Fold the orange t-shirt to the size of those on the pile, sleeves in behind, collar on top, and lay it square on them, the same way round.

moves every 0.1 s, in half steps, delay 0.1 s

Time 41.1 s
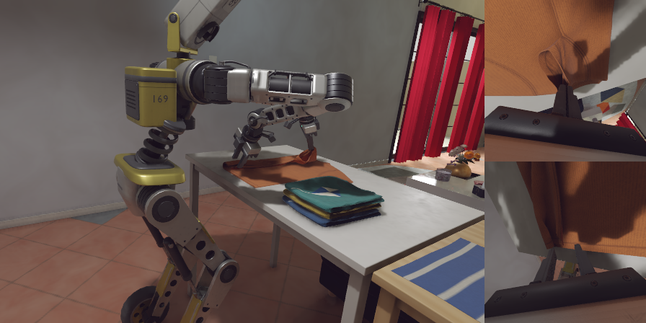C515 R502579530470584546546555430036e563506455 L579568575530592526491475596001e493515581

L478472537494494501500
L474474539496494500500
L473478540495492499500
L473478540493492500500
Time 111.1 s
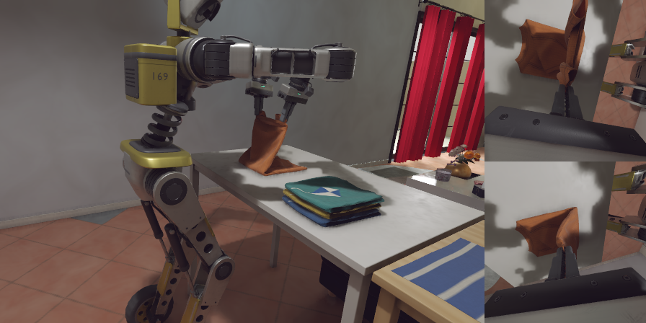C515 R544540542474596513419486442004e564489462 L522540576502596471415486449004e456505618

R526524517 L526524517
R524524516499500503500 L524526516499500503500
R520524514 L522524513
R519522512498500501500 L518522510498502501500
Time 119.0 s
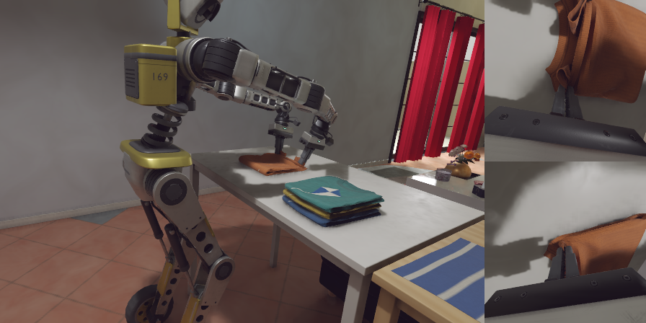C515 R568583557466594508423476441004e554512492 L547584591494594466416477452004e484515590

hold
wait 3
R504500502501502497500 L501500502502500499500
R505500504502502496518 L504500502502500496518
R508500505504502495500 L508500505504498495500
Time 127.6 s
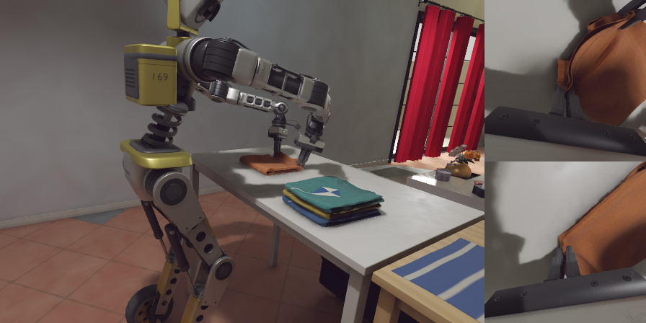C515 R567585557476597510403477489006e557509487 L546585589500597474451477416006e475518599

R497468499505494497500 L497468499501506495500
R497470499505494497500 L497470499501506495500
R499472498503494498500 L499474498501506495500
R499478498503496498500 L497478499
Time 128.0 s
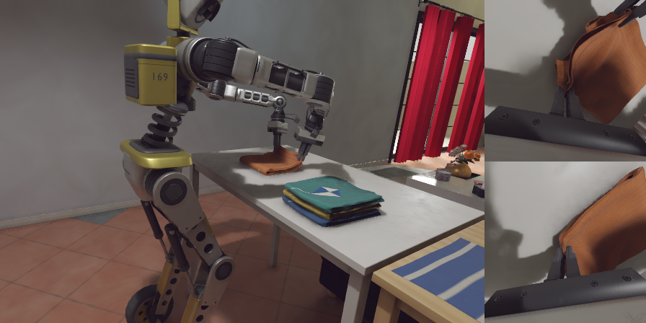C515 R566578557478597512403480484006e559506483 L545578589503597476447481417006e472516603

R499488498502496499500 L497488499500502500500
R500496500 L500496500500502500500
hold
hold
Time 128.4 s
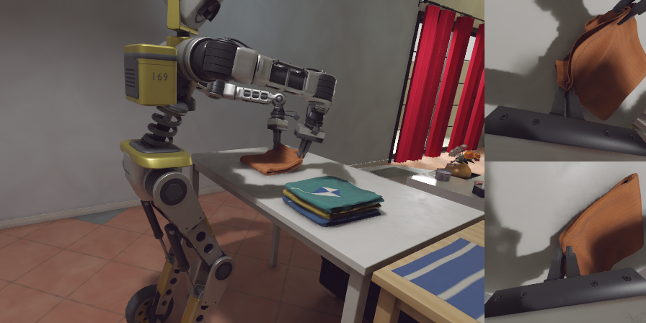C515 R566577557479597513403481483006e559505483 L545577589503597476446481418006e472515604

hold
R499490498501498497500 L497492499501502497500
R498482497502496496500 L497482499502504496500
R498476497504496495500 L496476500501504495500
R496476498505494497500 L496476498501506495500
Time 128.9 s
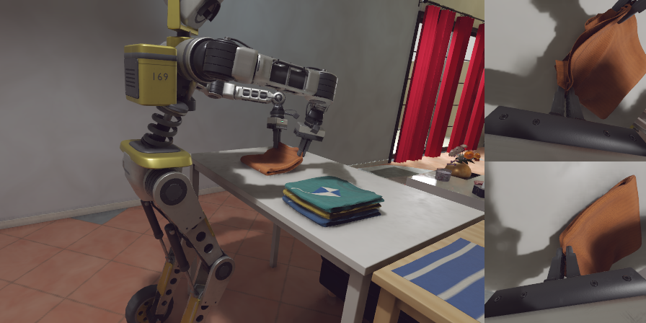C515 R566574556480597513403483481006e560503480 L545574588505597477444483419006e470514606

R496474498503494498500 L496474498501506495500
R495472496502494496500 L496472498502506496500
R493470497504492495500 L495470499502508496500
R495470496504492495500 L493470497501508495500
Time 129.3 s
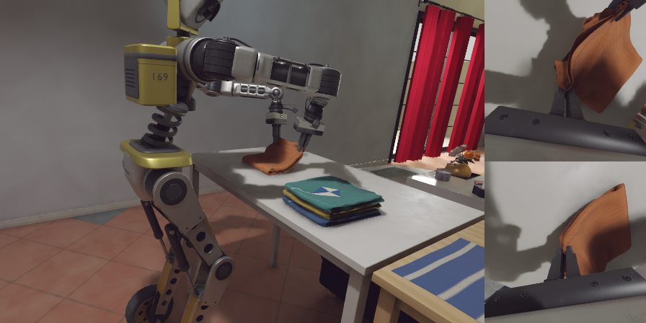C515 R565568556482597515404486476006e561500477 L544568588507597478440487421006e468512609

R495468496505492497500 L492468495500508493500
R492468495505492497500 L491466496501508495500
R491466494504492495500 L491466496503508493500
R491464494504492495500 L491464496503508493500
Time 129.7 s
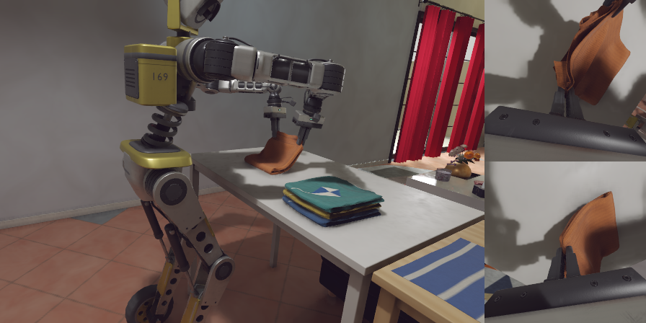C515 R563561555484597518405490470006e563496474 L542561587511597479434491425006e465510612

R491462494505490497500 L490462495501508495500
R490458495507488496500 L487458494501508495500
R487456494507488496500 L486456492501508495500
R486454492505488497500 L484454493501508495500
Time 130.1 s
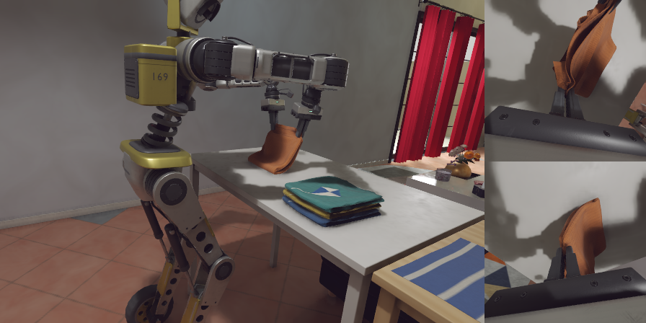C515 R561552553486597522408495462006e563492469 L540552586514597479430495429006e462507615

R486454492505486497500 L483454492500508493500
R487454494505486497500 L480454491500506493500
R485456495504486495500 L479456492501506495500
R487458494504486495500 L479458492501506495500
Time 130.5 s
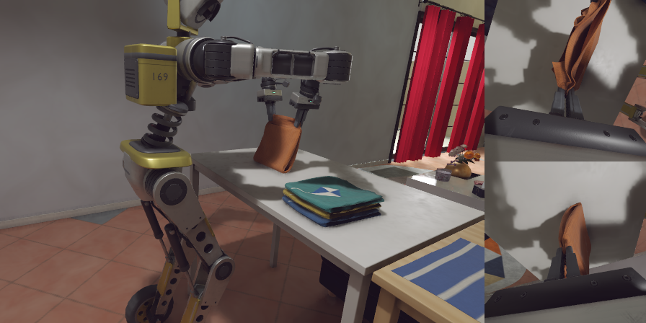C515 R558542552486596524412499453006e564488466 L536542584518596479426499432006e458503617

R485462495505486497500e500480488 L479462492501504495500
R485468495505486497500e499478491 L479470492504502495500
R486476497504486495500e499484491 L479476492504500495500
R486482497504484495500e500494496 L479482492504498495500
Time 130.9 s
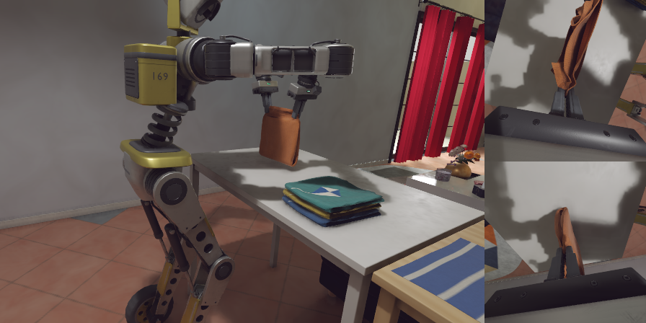C515 R555534551487596526417504444006e563484464 L531535582522596481425504434006e454501620

R488486503504482495500 L474486492504492495500
R488488507504478495500 L470488493504488495500
R488490512506474494500 L467488492506482494500
R489490516506470494500 L466490490506476494500
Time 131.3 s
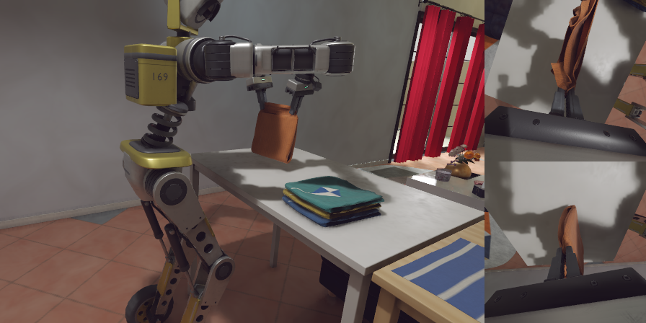C515 R552531552486595528427509433006e563484465 L525532580527595486430509429006e449500622

R489492521506466494500 L462492488506474494500
R488492523506464494500 L460492489507472496500
R489492528507464496500 L462492491505468497500
R488492531507462496500 L463494490505466497500
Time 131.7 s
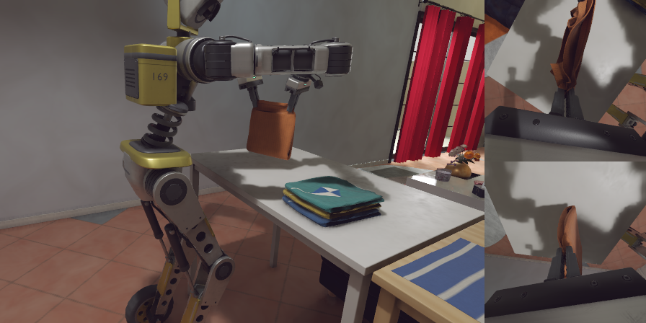C515 R550529557483594528446515417006e563485470 L517530578533594496447515417006e444498623

R486496532505462497500 L465496489506466499500
R484496531506464499500 L466496490506468499500
R484498531506466499500 L469498491506470499500
R483498529506466499500 L472498489506470499500
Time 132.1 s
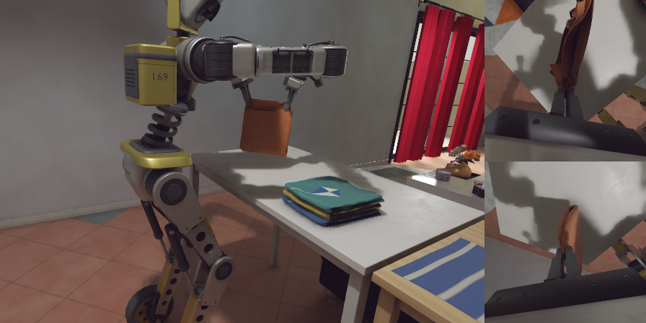C515 R546528563477593527471520406006e562486478 L509529576534593509469520407006e445497623

R483498529504468500500 L475500489504472500500e517486497
R483500529504470500500 L476500491504474500500e512474500
R480500529503472498500 L475500494503476501500e507466500
R480500529503472498500 L478500495503476501500e511466498
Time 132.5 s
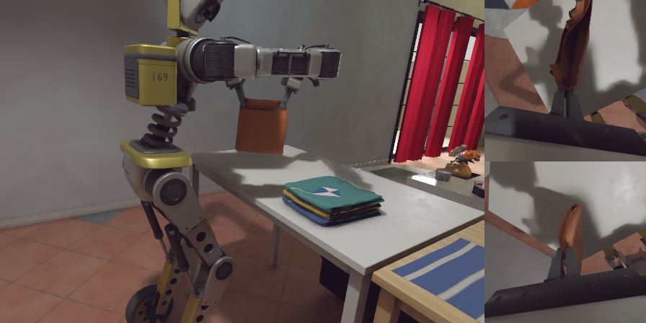C515 R543528570471593524494523403006e559487486 L504529574532593519488524404006e448492623

R480500529504472500500 L480500494503476501500e511464498
R480502529504472500500 L482500494503478501500e513464494
R480502529503474498500 L484502496503478501500e512462493
R480500529503476498500 L482502497503478501500e510464494
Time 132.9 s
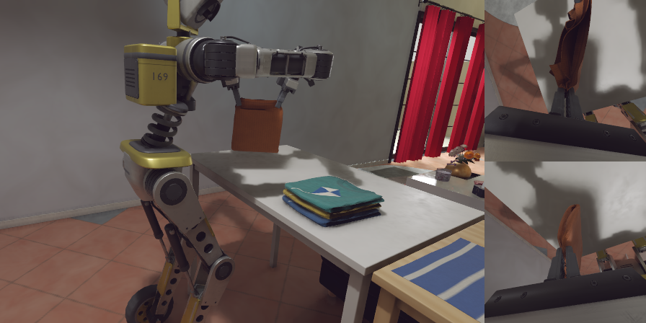C515 R538529576467592520515526405006e556488495 L499529573528592526505526404005e451484621

R479502527504476500500 L484502496503478501500e512466493
R479502527503476501500 L485500498503480501500e512462488
R481502526502478499500 L487500498502480503500e512462488
R481502526503478498500 L487502498501480502500e508466490
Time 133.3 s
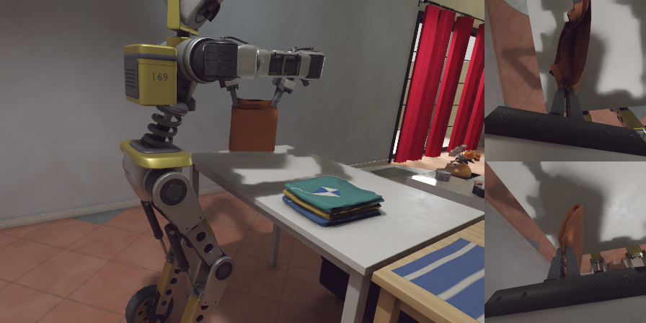C515 R533529582464592515532528409006e551488503 L496529572523592532520528406005e453476619

R480502524503478498500 L488504500501482502500e508478490
R480502524503480501500 L488502500501484502500
R481502523502482499500 L491502501501484502500
R483504522502482499500 L492504502501484502500e506486494
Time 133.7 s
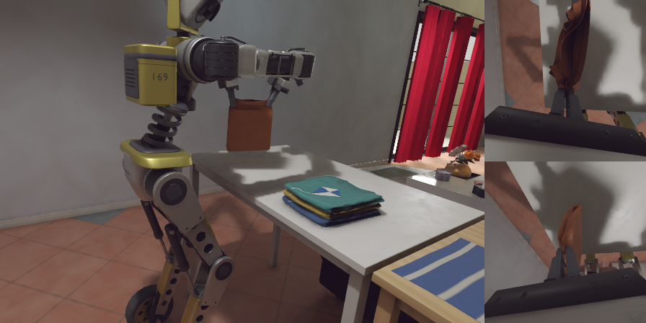C515 R529530588462592511545529416006e545488511 L493530572517592536532529410005e455473618

R485504521502482499500 L492504502501484502500e505480492
R484504519502484499500 L493502500500486500500e503482493
R484504517502486499500 L493504500500488500500
R486502516502488499500 L494504501501490502500
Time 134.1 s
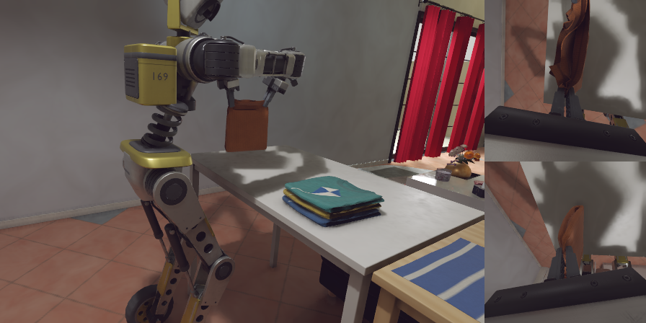C515 R525530592461592507556530423006e538488517 L492531572513592538542530414005e456470616

R492502510500492500500 L497502502501494502500
hold
hold
hold
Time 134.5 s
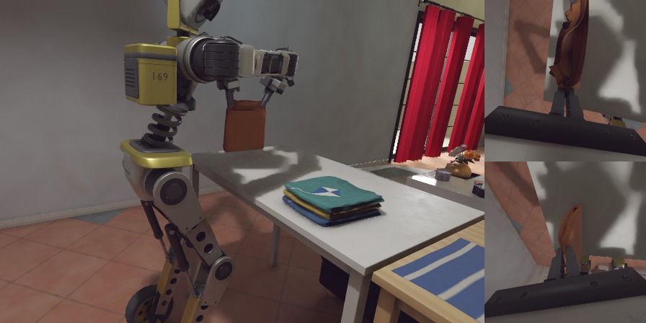C515 R524531594461592505559530425006e536487519 L491531573510592539545530416005e456470616

hold
hold
hold
hold
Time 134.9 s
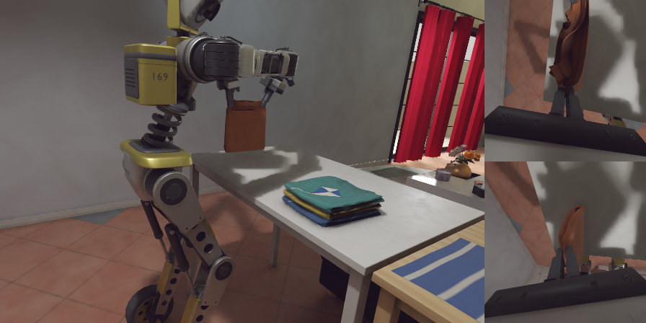C515 R524531594461592506559530425006e536487519 L491531573511592539545530416005e456470616

hold
hold
hold
hold
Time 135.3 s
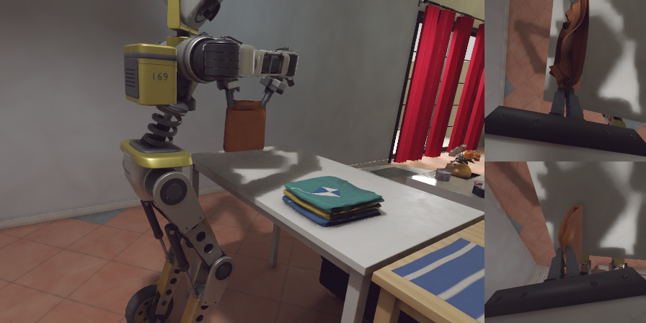C515 R524531594461592506559530425006e536487519 L491531573511592539545530416005e456470616

hold
L500500500500498500500
hold
hold
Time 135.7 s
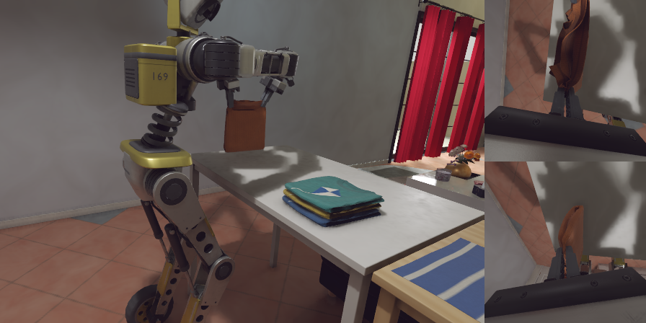C515 R524531594461592506559530425006e536487519 L491531573510592539545530416005e456470616

hold
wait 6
R500510500 L500510500
R500522500 L499522498
R502530499500498500500 L501530497500502500500
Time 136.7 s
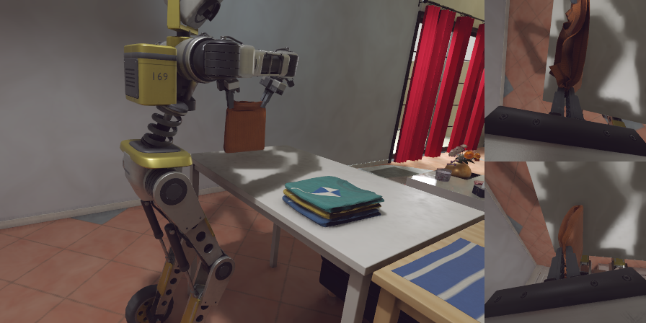C515 R524533594461592506559530425006e536489519 L491534572510592539545530416005e457471616

R503528498 L502528499
R502526496502496499500 L501526497500502500500
R503522493 L503522493
R510518485 L511518484498502501500
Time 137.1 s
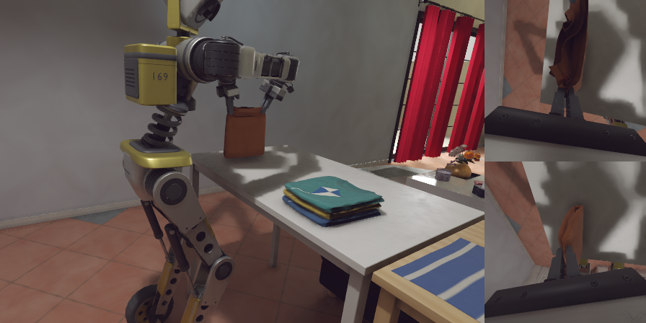C515 R524539593461592505561530427006e537492518 L492539572511592539544530415005e459475616

R518516475503496501500 L518514475499504503500
R522514468 L521514469502504503500
R523514465503496501500 L522514463502504503500
R523516465504494500500 L522516463501504502500
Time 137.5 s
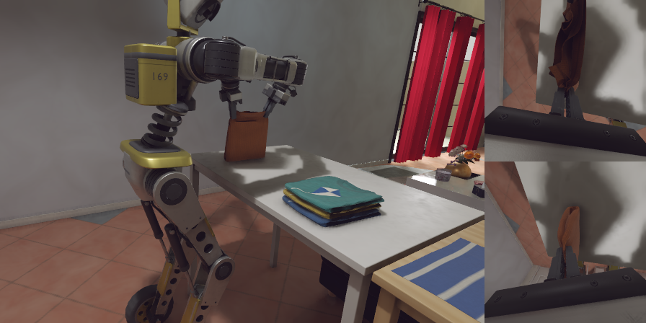C515 R529542586461592506562531428006e545495511 L496543565510592539540532414005e468477611

R521516466503494498500 L521516466499504503500
R521518466502494499500 L522518468499506503500e535506469
R523520465502494499500 L521520466499506503500
R524522467504494500500 L523522465499506503500
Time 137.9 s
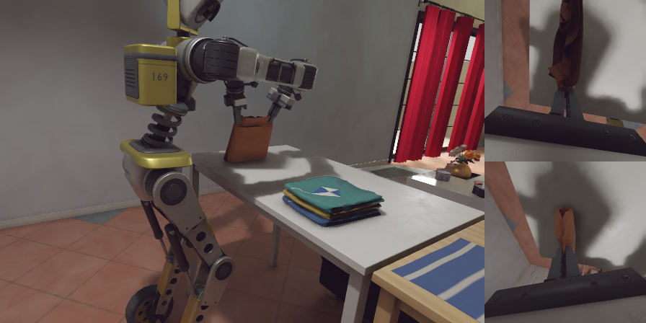C515 R534546579461592506566533432006e551498503 L501547558510592538536533413005e477479604

R522522468504494500500 L521524466499504503500
R521526469502494499500 L521526469502504503500
R521528469502494499500 L521526469502506503500
R521530469504494500500 L519528470501506502500
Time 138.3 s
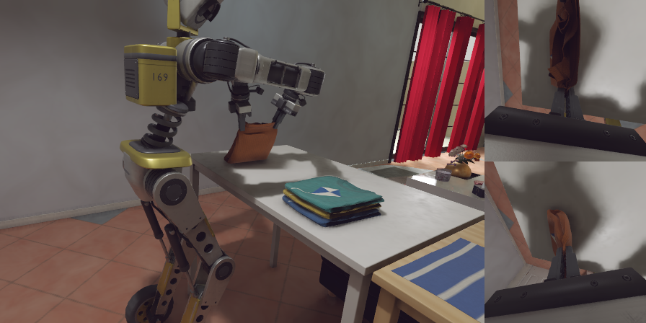C515 R538552572461592507569534436006e554501496 L506552551509592539532535412005e484483596

R519532470504494500500 L519532470501506502500
R518534472503494501500 L520534471
R519534474503494501500 L518534472499504503500
R518534472 L517534474501506502500
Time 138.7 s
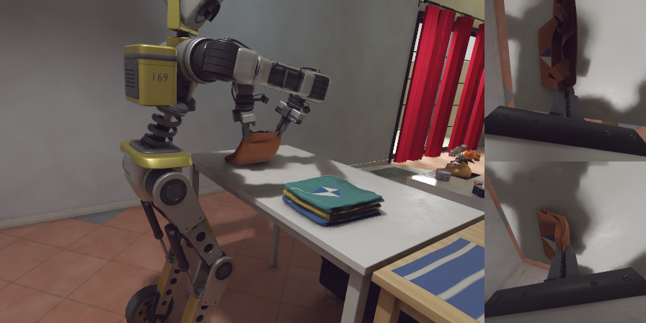C515 R542559565460592508571536439006e557505489 L510560544508592539528536411005e489488590

R517534474502496499500 L515534475501506502500
R516534476503494501500 L514534477501504502500
R514534480 L513534478502504503500
R515534482503496501500 L514534480
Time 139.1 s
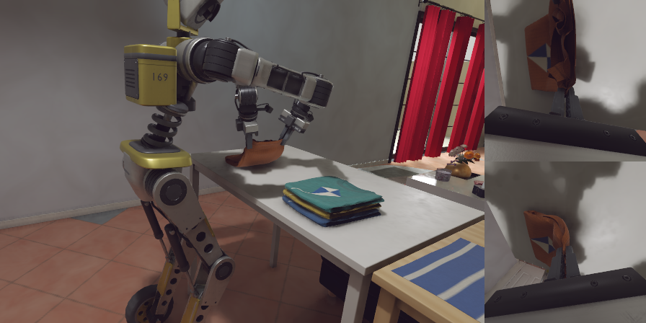C515 R546567560460591508573537442006e558509485 L513567539508591540524537410005e493493583

R513534483 L512534481503502501500
R511532484503498501500 L511532484503502501500
R510532482504498502500 L511530484501504502500
R510530485504496502500 L510530485501504502500
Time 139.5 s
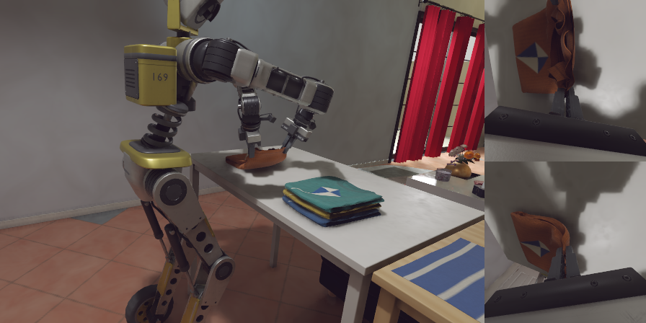C515 R548574556459591509573539444006e558512481 L516574535508591542522539411005e495497577

R509528488 L509530488503502501500
R507526489503498501500 L507528489503502501500
R507526489 L507526489
R506524491501498502500 L505522490503502501500
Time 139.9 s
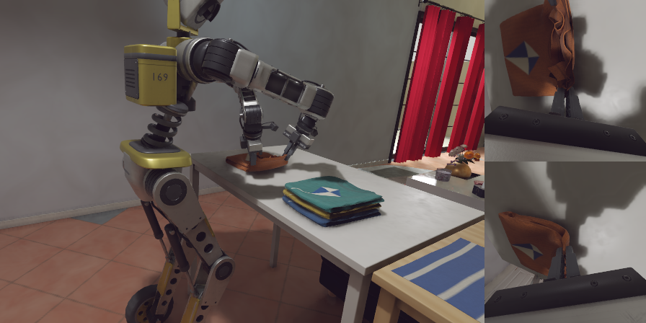C515 R550580554458590510574541446006e557515479 L518581533508590543520541411005e496501572

R505520492 L505520492e498524489
R502512496 Le498516497
R502504499
L500500500
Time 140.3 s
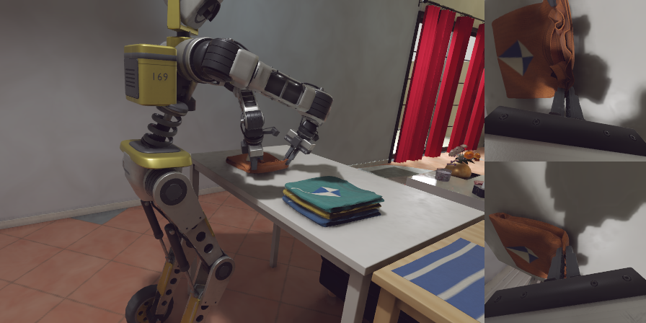C515 R551583553457590510574541447006e557517479 L518583532508589544520542411005e496504571

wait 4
R500502500
R502508496 L502508496
R503514493500500500518 L503514493500500500518e497520495
R506512494500502500500 L503512493498498501500e495524499
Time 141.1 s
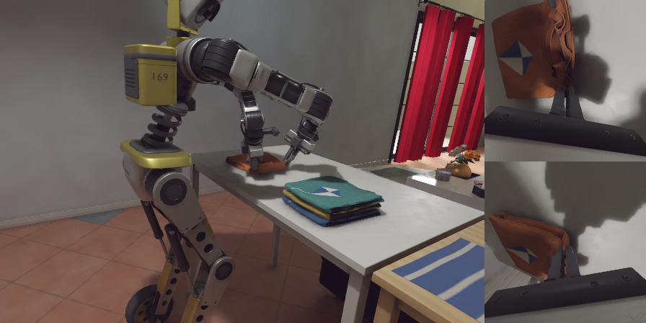C515 R551584552457590510574541446006e557517479 L519584531508589544520542411007e495506570

R505506497499504498509 L501506495496496500506e497512502
R508502493497506495500 L504502491495494499500
R512500486495506491500 L508500483492494498500
R516498481495506491500 L512500477492492498500
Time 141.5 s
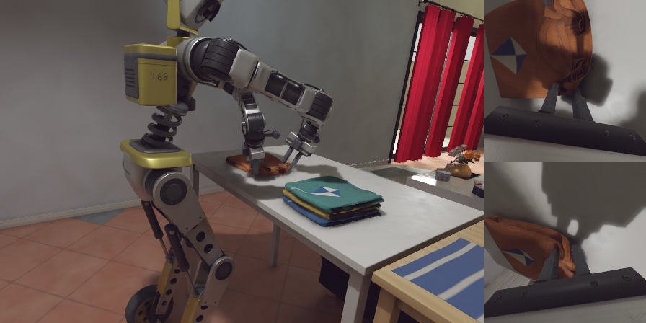C515 R552585551460591510573538443026e557517477 L519586529507591541523539411026e495508570

R517498478496508493500 L513500476492492498500
R518500475496508493500e509486480 L516500472491492496500
R519500474493508492500 L516500472489492497500
R518498475493508492500 L514496473492494498500
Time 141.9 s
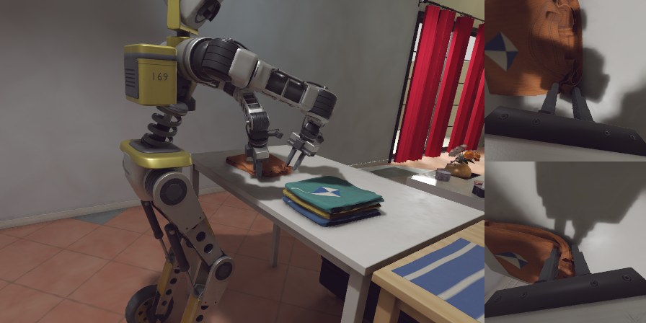C515 R556585545466593508572532438026e559514473 L522586523506593535529532410026e495509567

R519492477494508494500 L515492475492494498500
R518480480493506492500 L513480476488492496500
R516468483491506489504 L507468481487492494504
R510454494488506488500 L501454490486494492500
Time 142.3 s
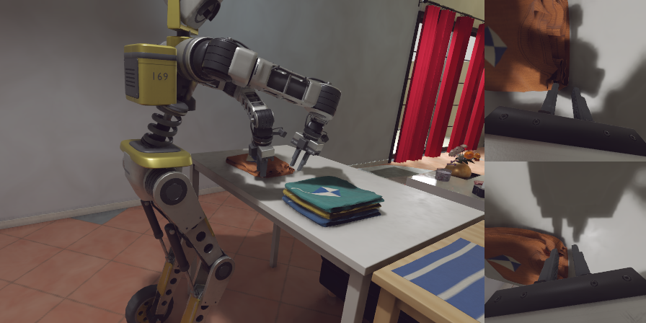C515 R560582541471596505570524433026e561510470 L525582518507596528535524409028e495508567

R507446503485506490505 L495446496485494490504
R502444511481506493500 L491444501486494488500
R498450513482506494500 L489452505488494488500
R498470508489504497500 L493470504493496492500
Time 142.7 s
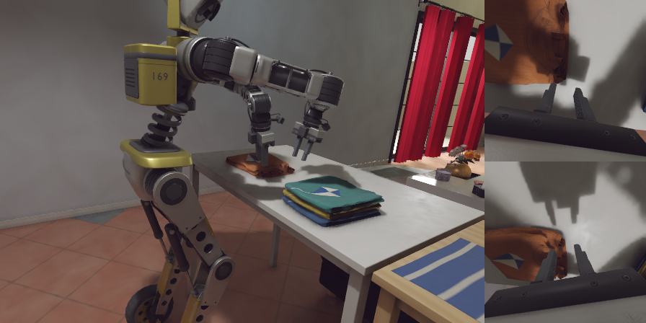C515 R561571542478598495568511427034e561503475 L524571517514597518540511409034e494503576

R499490503
hold
hold
hold
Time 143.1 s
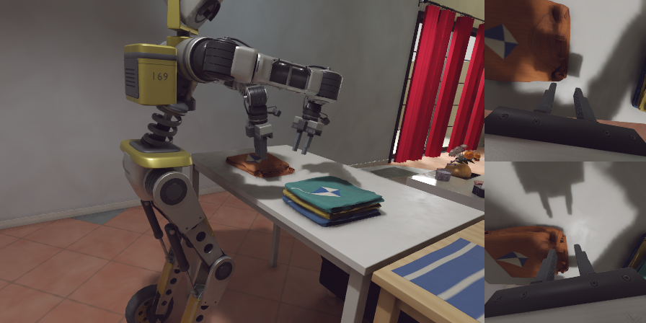C515 R561568542479597492567509426034e561503476 L523569518516597516541508409034e494503577

hold
R493504504500502500497 L498504508499498498497
R487506510497504499500 L496506516499496498500
R483510515496506500500 L495508522500494496500
R482512516496506500500 L493512523500494496500
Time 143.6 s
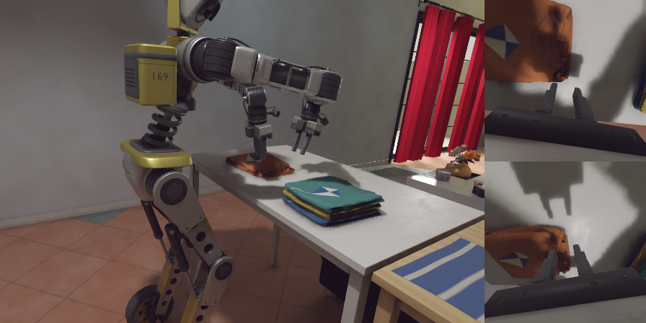C515 R559569544479597491565508425031e560503479 L523569520516597516543508410031e493503580

R482514516496508500500 L492514526498492497500
R481514519496508500500 L492514526497492495500
R481516519496508500500 L492518526499492494500
R484518517496508500500 L493520523500492496500
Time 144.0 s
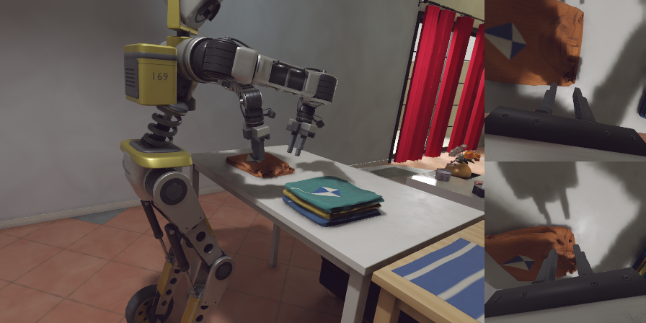C515 R555572548478597489561505421031e559505484 L521572526519597516549505413031e490505585

R486520516496508500500 L494520520500492496500
R487520513496508500500 L494520518500492496500
R488518512496506500500 L495518515498494497500
R492514510497504502500 L496514512499496498500
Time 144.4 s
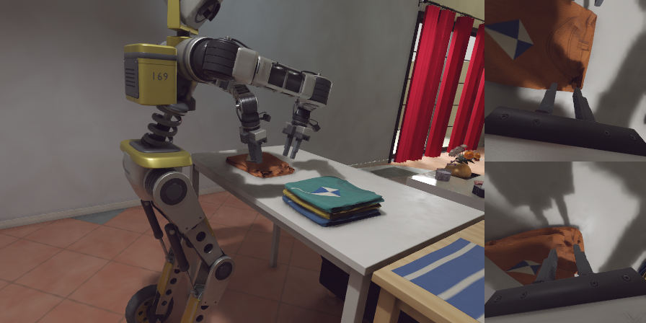C515 R552576551477596487556502417031e556508488 L520577530521596517554502416031e487507588

R496510505498504501500
hold
L500500500
hold
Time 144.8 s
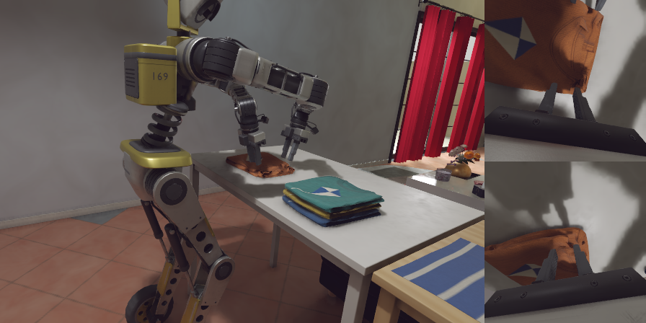C515 R551578552476596486554502416031e556508489 L520578531522596517555502416031e487508589

L500502500
R500504500 L500506500499500498500
R500512500 L502512499
R500518500 L502516499
R500520500499498498500 L502518499
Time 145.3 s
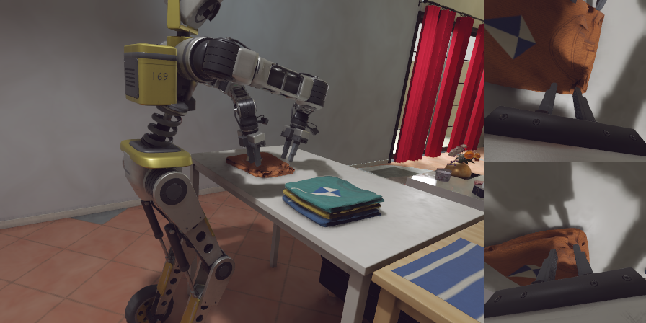C515 R551580552476596486554502416031e555510490 L520580531522596516555501416031e487509589

R498520501 L500520500
R499520503 L500520500499500498500
R500518500497500499500 L502516499
R500514500 L502512499
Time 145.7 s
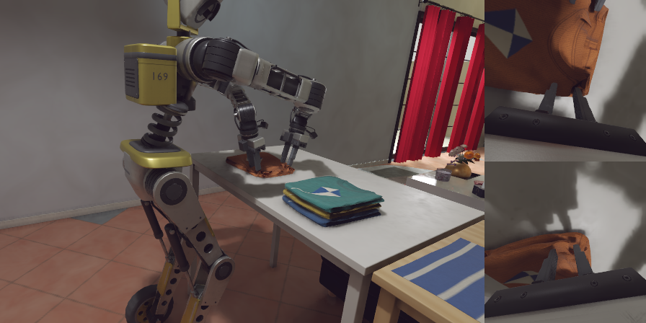C515 R551584552477596486555501416031e554512491 L520584531523596516555501416031e486511588

L499508498
hold
R500500500 L500500500
hold
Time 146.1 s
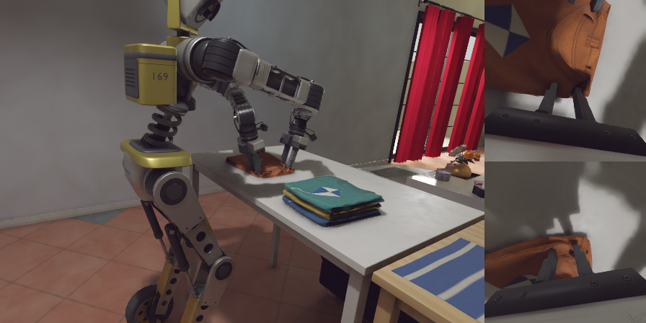C515 R551586552477596485555500416031e554512492 L520586531523596516555500416031e486512588

hold
R500500500500500500496 L500500500500500500494
hold
L500502500
hold
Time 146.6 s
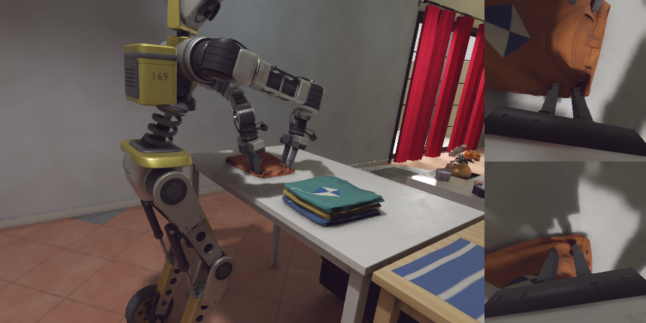C515 R551586552477596485555500416027e554512492 L520586531523596516555500416025e486512588

R500502500500500500496 L500500500498500501497
L500500500
hold
hold
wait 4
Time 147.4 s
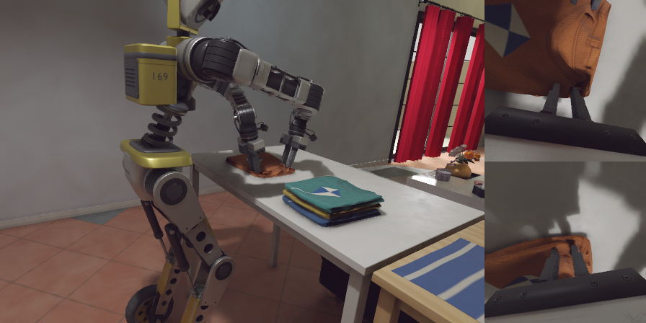C515 R551586552477596485555500416023e553512492 L520586531523596515555500416022e486512588

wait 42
R500500500500500500494 L500502500500500500496
hold
hold
hold
R500500500500500500497 L500500500500500500495
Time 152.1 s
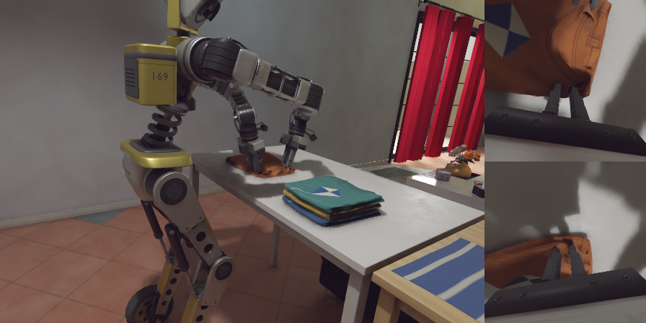C515 R551586552477596485555500416017e553512492 L520586531523596515555500416018e486512588

hold
R500500500500500500493 L500500500500500500493
R500500500500500500493 L500500500500500500493
R500500500500500500495 L500500500500500500495
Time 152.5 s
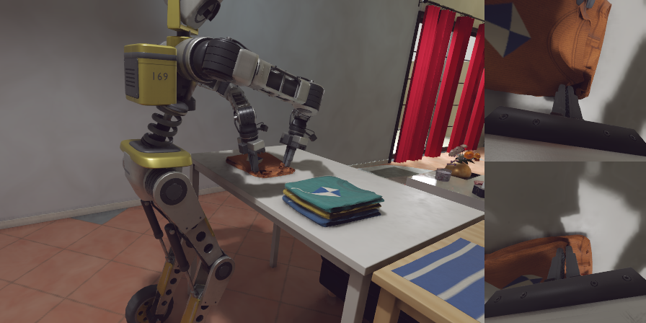C515 R551586552477596485555500416005e553512492 L520586531523596515555500416003e486512588

hold
hold
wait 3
R501496497 L502494499
R502490496 L502490496
